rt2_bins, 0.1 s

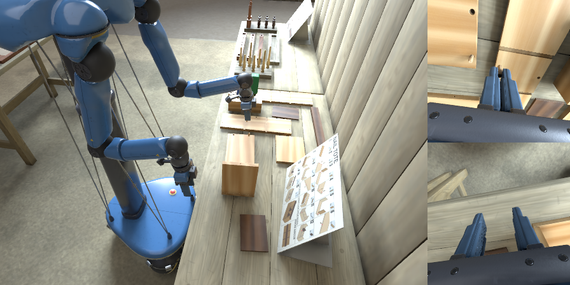R 324 -242 120, 12 -1 -99, 0 100 -1, 41. L 517 259 99, 13 7 -99, -2 100 7, 6. Base. Camera 531 -864 993, -12 71 -69, 99 16 -1

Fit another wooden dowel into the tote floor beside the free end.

0 128 128 128 128 128 128 143 116 117 122 124 135 127 255 128 128 128
